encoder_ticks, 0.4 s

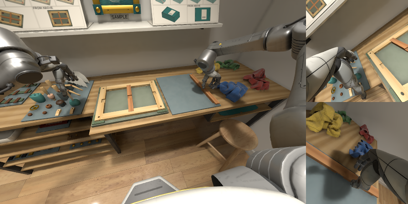R joints 102 74 -123 82 -98 77 -63, 612 -526 58, 0 0 -100, 0 -100 0, 39, tips 14 23 134, 25 78 136, 6 78 135, -11 79 132. L joints 53 64 -30 127 60 -97 61, 614 278 201, 0 0 -100, -100 0 0, 104, tips 9 10 133, 25 -112 135, 6 -113 135, -11 -113 131. Torso joints 581. Base. Head -13 46. Camera 134 -19 501, 68 -16 -72, -23 -97 0
3209,2885,651,2981,928,2923,1335,39,14,23,134,25,78,136,6,78,135,-11,79,132,2655,2782,1705,3494,2731,950,2739,104,9,10,133,25,-112,135,6,-113,135,-11,-113,131,581,0,0,2048,1898,2570

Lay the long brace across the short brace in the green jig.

3209,2883,652,2981,929,2925,1336,39,14,23,134,25,78,136,6,78,135,-11,79,132,2655,2782,1705,3494,2731,950,2739,104,9,10,133,25,-112,135,6,-113,135,-11,-113,131,581,0,0,2048,1897,2570
